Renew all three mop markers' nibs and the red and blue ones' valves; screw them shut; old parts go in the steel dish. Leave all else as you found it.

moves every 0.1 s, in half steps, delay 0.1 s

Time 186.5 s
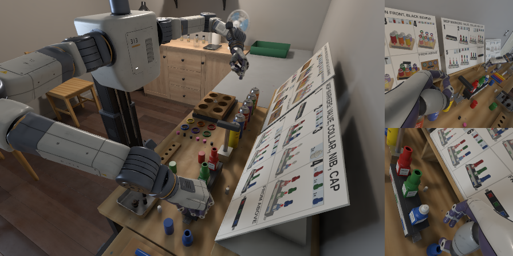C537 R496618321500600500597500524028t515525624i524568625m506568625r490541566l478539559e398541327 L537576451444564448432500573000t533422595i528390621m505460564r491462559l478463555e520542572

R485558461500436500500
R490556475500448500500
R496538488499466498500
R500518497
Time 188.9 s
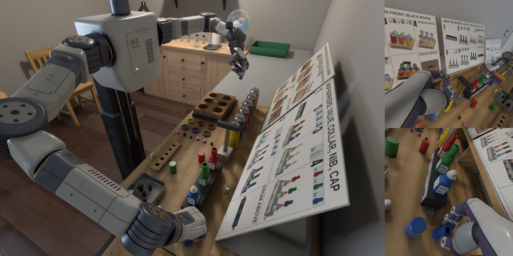C537 R493635314500600500575500567015t515530624i524560625m506560625r490541566l478539559e411553327 L537576451444564448432500574000t533422595i528390621m505460564r491462559l478463555e520542572

R505438521500438500500r500500497l501500497e540480501
R507436534502418499500t501512497i498492498m500494498r500500497e558482503
R509438540503408500500t501513496i498491497r500500497l500500498e569484508
R509440545501402502500t502515495i498490497m500493497r500500497l500500498e576484511
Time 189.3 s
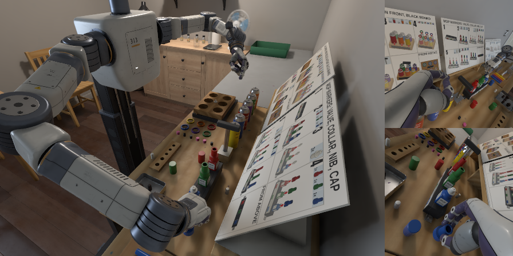C537 R494623319501600500541499591013t515532624i524560626m506560625r490541562l479539556e420550328 L537576451444564448432500574000t533422595i528390621m505460564r491462559l478463555e520542572

R510442546501400502500t502516495r500500497l500500498e581480514
R511446551501400502500l500501498e576478518
R511448554502402503500r500501497l500501498e573476520
R510452556502406503500e563480520
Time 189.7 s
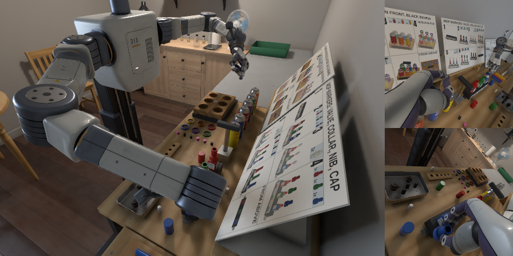C537 R496613327501600501484499599013t515532624i524560626m506560625r490540559l479540554e430547330 L537576451444564448432500574000t533422595i528390621m505460564r491462559l478463555e520542572

R512458555502416503500e553478519
R510474546501436502500r499501499l500501499
R507490534500458503500
R501500519500478503500
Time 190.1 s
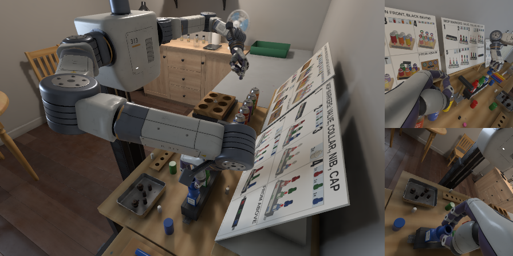C537 R498605337499600502435498576013t515532624i524560626m506560625r490541557l478541552e440542333 L537576452444564448432500574000t533422595i528390621m505460564r491462559l478463555e520542572

hold
hold
hold
hold
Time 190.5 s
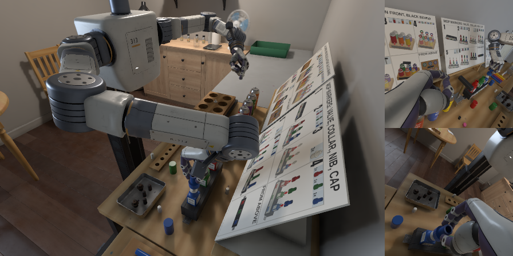C537 R498605339498600502427497569013t515532624i524560626m506560625r490542556l478541551e442542334 L537576451444564448432500574000t533422595i528390621m505460564r491462559l478463555e520542572

R500502503492500503500
R499506506485500503500
R500516507
R501524504494498502500
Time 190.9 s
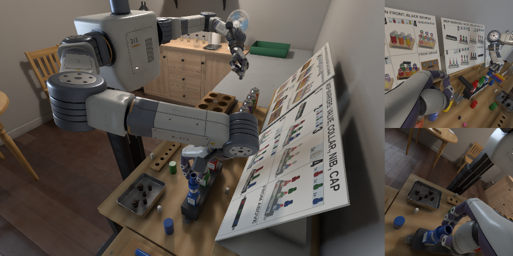C537 R498606340496600496427500569013t515532624i524560626m506560625r490542556l478541551e443542334 L537576451444564448432500574000t533422595i528390621m505460564r491462559l478463555e520542572

R500528500498486501500
R499524498500474500500
R500518500500464500500e515500507
R498512501500460500500e512494506
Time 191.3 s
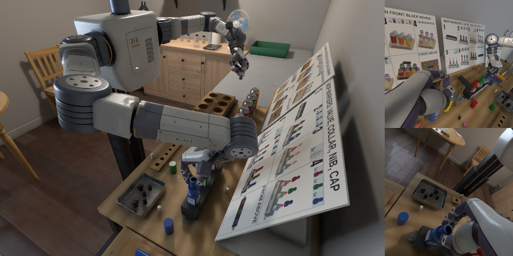C537 R498611340497600494420501560013t515532624i524560626m506560625r490542556l478541551e444544335 L537576451444564448432500574000t533422595i528390621m505460564r491462559l478463555e520542572

R501508502500458500500e515492507
R500510500500460500500
R500508500500466500500
R500506500500474500500
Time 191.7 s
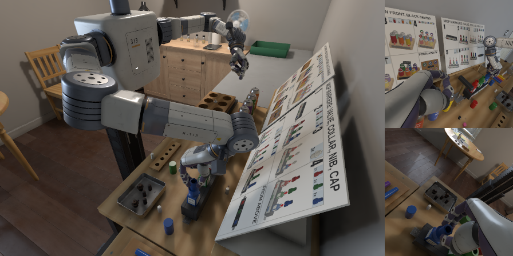C537 R498613340498600493407501537013t515532624i524560626m506560624r490542556l478541551e447543336 L537576451444564448432500573000t533422595i528390621m505460564r491462559l478463555e520542572

R500502500500486500500
hold
hold
R499502498500526500500
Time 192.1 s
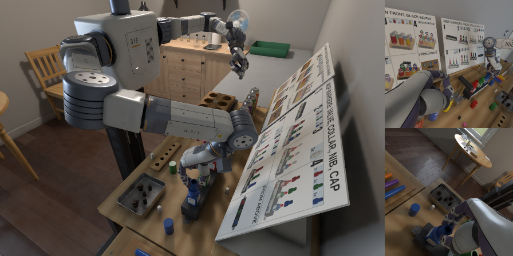C537 R498613340499600493404501528013t515532624i524560626m506559624r490542556l478541551e447543336 L537576452444564448432500574000t533422595i528390621m505460564r491462559l478463555e520542572

R499502498500556500500
R499502498500588500500e478514489
R502502499500606500500
R502502499500616500500e448508478
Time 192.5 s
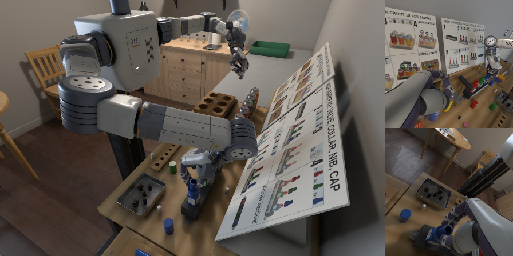C537 R498613340496600494423501564012t515532624i524560626m506559624r490542556l478541551e445545335 L537576452444564448432500573000t533422595i528390621m505460564r491462559l478463555e520542572

R499502498500620500500
R499502498499620498500
R499502498500620497500e399498470
R499502498500620497500
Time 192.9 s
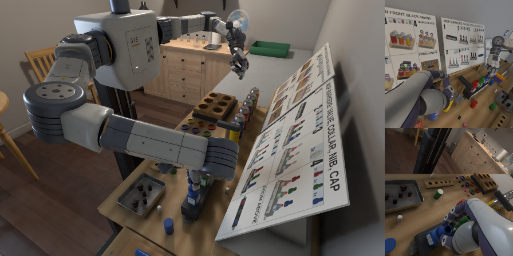C537 R498613340493600498492502600012t514532624i524559626m506560624r490542556l478541551e433546330 L537576451444564448432500574000t533422595i528390621m505460564r491462559l478463555e520541572

R499502498500620497500
R499502498500620500500e390490489
R497502500502618499500
R498502501500606497500e414478499
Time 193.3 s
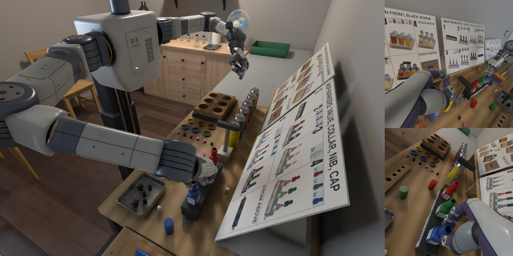C537 R498613339493600503565502576012t514532624i524559626m506560625r490542556l478541551e412545327 L537576451444564448432500574000t533422595i528390621m505460564r491462559l478463555e520542572

R498502501499594498500
R498502501499586498500
R498502501499580498500
R498502501499572498500
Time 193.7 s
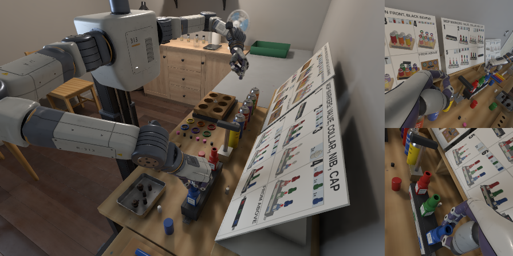C537 R498613339497600506597502523012t514532624i524559626m506560625r490542556l478541551e399541327 L537576452444564448432500574000t533422595i528390621m505460564r491462559l478463555e520541572

R500502503500570500500
R500502503500572500500
R500502503500576500500
R498502501499580498500
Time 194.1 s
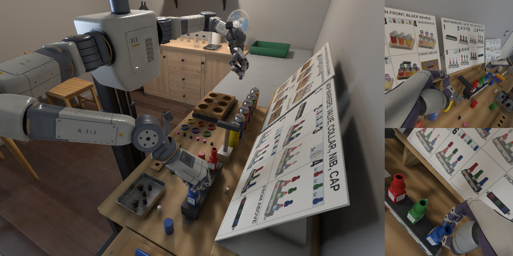C537 R497613340500600507597502475012t514532624i524559626m506560625r490542556l478541551e395541327 L537576451444564448432500574000t533422595i528390621m505460564r491462559l478463555e520541572

R500502500500590500500
R501502502498604501500
R501502502498616501500e593504494
R500502503498618501500
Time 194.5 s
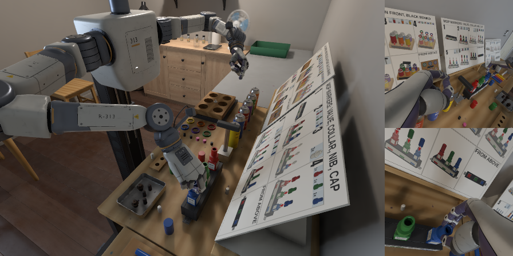C537 R497613339505600506563501423012t514532624i524559626m506560625r490542556l478541551e402543327 L537576451444564448432500574000t533422595i528390621m505460564r491462559l478463555e520541572

R500502503498620501500t504516495i498491496m499494498r500501499
R500502503500620503500e618512515
R501502502500620503500
R501500502500620503500
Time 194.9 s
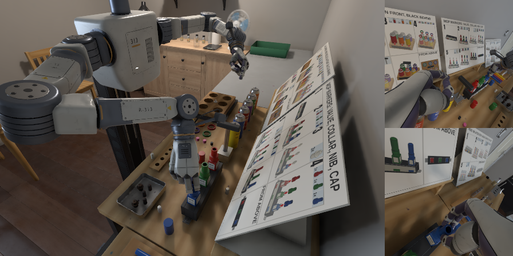C537 R497614339508600500479501402012t514532624i524559625m506559625r490543556l478541551e427545329 L537576451444564448432500574000t533422595i528390621m505460564r491462559l478463555e520542572

R502502503500606503500e578518524
R500502503501588502500t504515495i499492497m500495498e564492521
R501500502501558502500t502507498i499496499m500498499
Rt500499500i500501500m500501500
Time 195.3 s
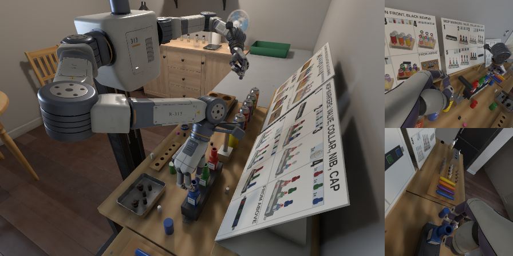C537 R497614340506600496430501429012t515532624i525560625m506559625r490543556l478541551e438547332 L537576451444564448432500574000t533422595i528390621m505460564r491462559l478463555e520542572

R500500500t500497500i500503500m500503500
Rt500496500i500504500m500504500
Rt500494500i500507500m500506500r500498502l500499502
Rt501496500i499505500r500498506l500499503
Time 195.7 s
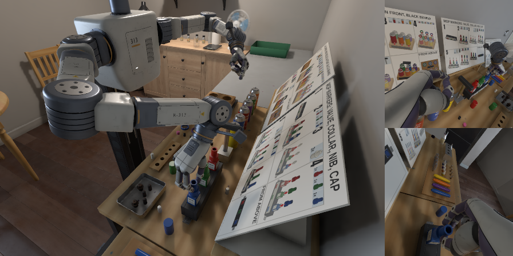C537 R497614340505600496426501433020t514528624i524564625m506563625r490543556l478541551e440546333 L537576451444564448432500574000t533422595i528390621m505460564r491462559l478463555e520542572

Rt501498500r500498505l501497504
Rl501499505
R500500500500498500500m501501500r500501504
R500500500500492500500r500500504l500501503e496490498
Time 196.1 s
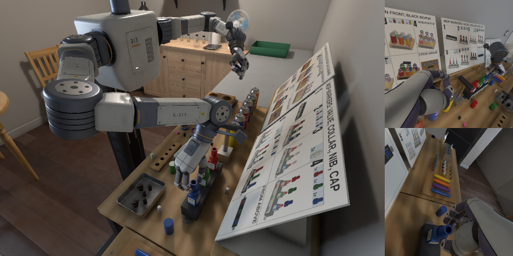C537 R497614340505600496426501433027t515525624i524568625m506567625r490540561l479539557e440546333 L537576451444564448432500574000t533422595i528390621m505460564r491462559l478463555e520542572

R500500500500472500500r500501503l500500502e489486495
R500500500500446500500r500500502
R499500498500416500500
R499500498500394500500e429478479
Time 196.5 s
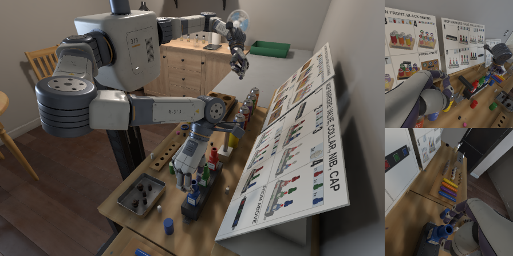C537 R498614340506600497444501417028t515525624i523568625m507568625r490541565l478539559e438544332 L537576451444564448432500573000t533422595i528390621m505460564r491462559l478463555e520542572

R499500498500382500500
R498500501500380500500
R500500500499380498500e386492484
R500498500500380497500
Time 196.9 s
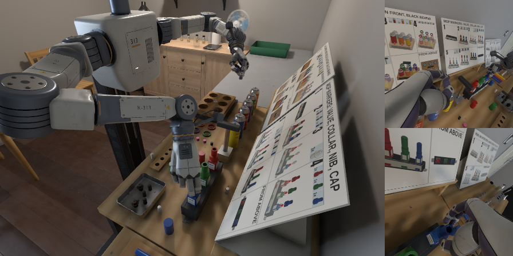C537 R498614340505600502518501402028t515525624i523568625m507568625r490541566l478539559e422541328 L537576451444564448432500573000t533422595i528390621m505460564r491462559l478463555e520542572

R499500498502382499500
R499500498502386499500e406498505
R500500497500400497500e435488504 Le501500502
R502498499500414497500
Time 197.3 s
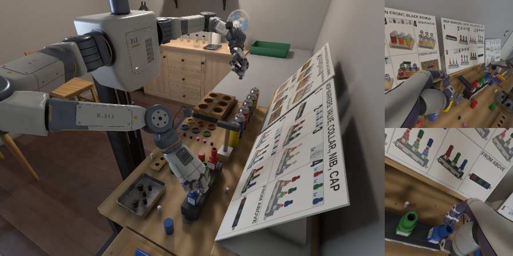C537 R497614340502600506582502443028t515525624i523568625m507568625r490541566l478539559e402540327 L537576451444564448432500573000t533422595i528390621m505460564r491462559l478463555e520542572

R502500499502422499500
R502500499502426499500
R502498496502432499500
R502498496502434499500
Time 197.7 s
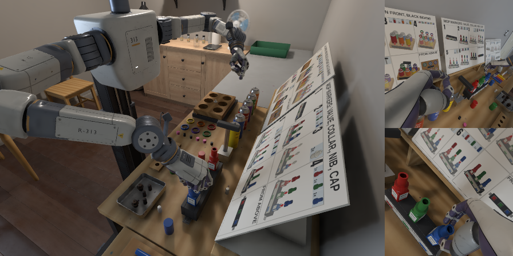C537 R497614340499600507600502491028t515525624i523568625m507568625r490541566l478539559e396538327 L537576451444564448432500573000t533422595i528390621m505460564r491462559l478463555e520542572

R502500499500432500500
R502500499500426500500
R501500502500420500500
R501500502502412499500
